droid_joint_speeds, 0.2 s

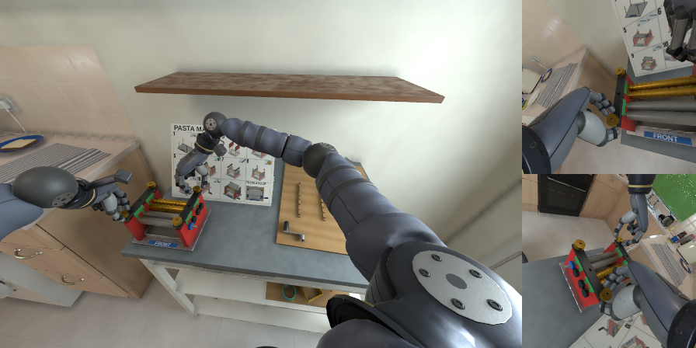R joints 81 33 -72 75 104 -73 -43, 602 -102 141, 0 0 -100, 14 99 0, 28, tips 15 25 124, 24 68 125, 6 68 125, -10 40 63, -22 39 59. L joints 89 36 -86 98 59 -72 58, 613 109 141, -1 0 -100, -99 14 0, 28, tips 15 -26 124, 24 -69 126, 6 -69 125, -9 -40 66, -21 -39 59. Torso joints 683. Base. Head -33 39. Camera 121 -47 546, 65 -43 -63, -55 -84 0

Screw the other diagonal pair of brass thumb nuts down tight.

[0.16, -0.69, 0.01, -1.28, 0.54, -1.26, -2.24, 0.71, 0.000, 0.000, 0.000, 0.000, 0.000, 0.000, 0.000, 0.000, 0.000, 0.000, -0.001, 0.006, 0.000, 0.000, 0.000, 0.02, -0.52, -0.03, -0.18, -0.42, -1.29, 1.93, 0.71, 0.000, 0.000, 0.000, 0.000, 0.003, -0.005, 0.000, 0.000, 0.000, 0.000, 0.000, 0.000, 0.000, 0.000, 0.000, 0.000, 0.000, 0.000, 0.00, 0.00, 0.00]
